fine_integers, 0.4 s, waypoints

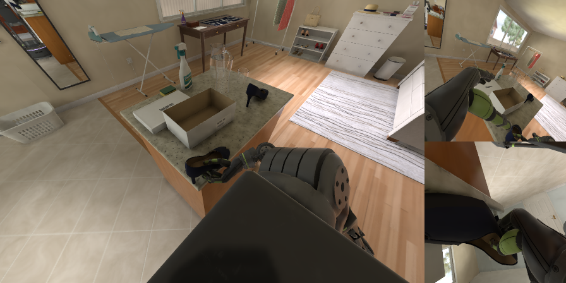R 280 -240 60, 88 47 7, -27 63 -73, 2, tips 13 39 123, 22 53 125, 5 59 125, -13 65 121, -28 68 109. L 377 49 429, -17 -90 -41, -95 26 -17, 96, tips 15 12 123, 21 -106 124, 4 -106 125, -13 -107 122, -28 -104 102. Camera 73 -57 532, 44 -47 -77, -73 -68 0
28040,-24029,5986,-9134,11998,-2665,154,1321,3922,12304,2152,5287,12545,460,5864,12513,-1263,6518,12116,-2775,6811,10881,37722,4855,42928,12028,-17724,9786,9600,1501,1195,12310,2111,-10563,12425,397,-10617,12531,-1256,-10692,12153,-2815,-10436,10223

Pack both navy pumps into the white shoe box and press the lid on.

28142,-24082,6341,-9123,12014,-2681,0,2027,6534,10993,1927,3459,11647,454,4940,12113,-1240,6074,12021,-2716,6679,10884,37695,4887,42936,12024,-17725,9794,9600,1500,1195,12310,2112,-10562,12425,397,-10616,12531,-1257,-10692,12153,-2816,-10435,10223
